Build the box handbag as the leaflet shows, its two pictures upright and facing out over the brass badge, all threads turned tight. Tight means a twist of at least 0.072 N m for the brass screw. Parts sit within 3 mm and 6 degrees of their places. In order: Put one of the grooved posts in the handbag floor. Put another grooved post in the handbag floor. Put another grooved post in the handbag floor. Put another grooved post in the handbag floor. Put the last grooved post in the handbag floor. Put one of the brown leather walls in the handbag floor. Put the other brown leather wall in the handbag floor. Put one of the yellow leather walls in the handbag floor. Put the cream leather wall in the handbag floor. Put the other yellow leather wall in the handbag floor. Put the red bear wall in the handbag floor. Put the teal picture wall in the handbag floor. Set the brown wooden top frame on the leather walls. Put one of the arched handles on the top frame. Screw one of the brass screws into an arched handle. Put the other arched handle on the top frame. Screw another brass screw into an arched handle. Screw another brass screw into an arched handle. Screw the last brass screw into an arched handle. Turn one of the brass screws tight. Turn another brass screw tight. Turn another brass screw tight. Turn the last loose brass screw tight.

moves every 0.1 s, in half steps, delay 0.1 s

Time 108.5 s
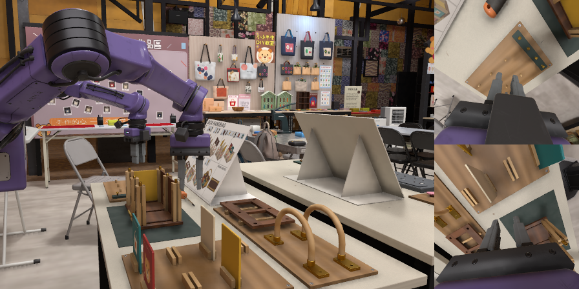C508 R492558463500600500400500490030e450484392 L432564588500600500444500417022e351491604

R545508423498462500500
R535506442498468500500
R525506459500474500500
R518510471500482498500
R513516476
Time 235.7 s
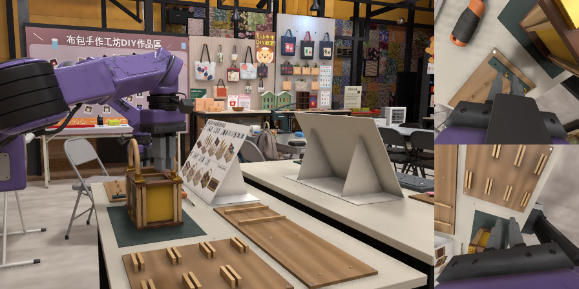C508 R477542448500600500436500423015e441501373 L439579568500600500443500418021e370484594

L497538511
L499528506e504520507
L499516502e501514506
L500508500
hold
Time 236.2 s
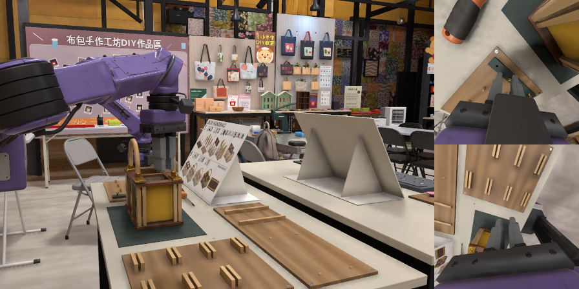C508 R477542448500600500436500423015e441501373 L439585570500600500444500417021e371487595

L500502500
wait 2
L495504495
L489508490
L487514491
L492516494
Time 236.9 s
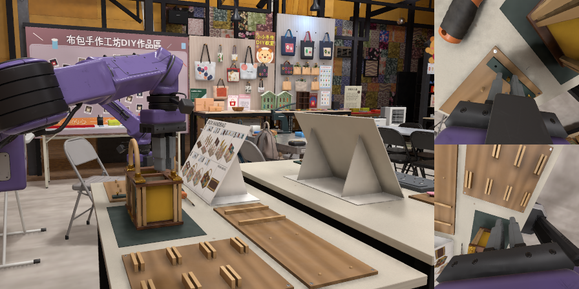C508 R477542448500600500436500423015e441501373 L438586569500600500444500417021e371487595

L495514497
hold
hold
hold
L500500498498500500479
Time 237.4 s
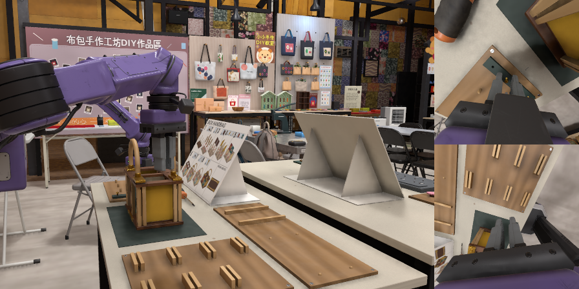C508 R477542448500600500436500423015e441501373 L437588568500600500444500417021e372488595

hold
L500500500
hold
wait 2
L500488500
L500476500
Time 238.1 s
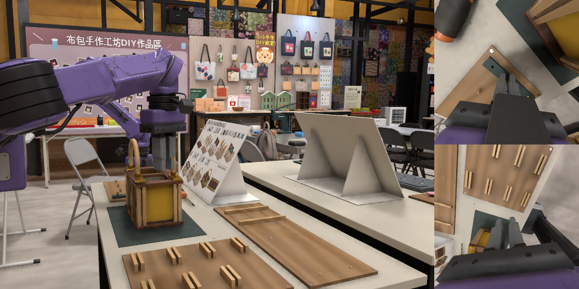C508 R477542448500600500436500423015e441501373 L437588568500600499444499417008e371488595

L501450494
L503426485
L506400466e484454485
L510386448e490446476
L514378431e496442466
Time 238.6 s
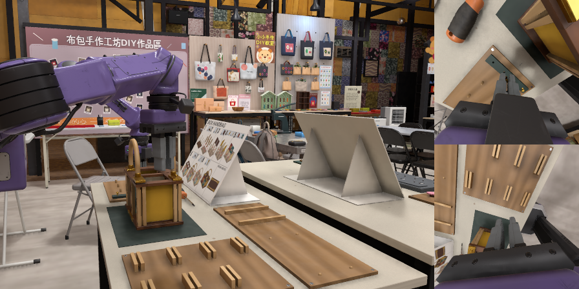C508 R477542448500600500436500423015e441501373 L438573564501600499444500417008e368481593

L517376424e502440458
L517378418e507442451
L518380413e510444448
L519384409e513448443
L521386407e516450439
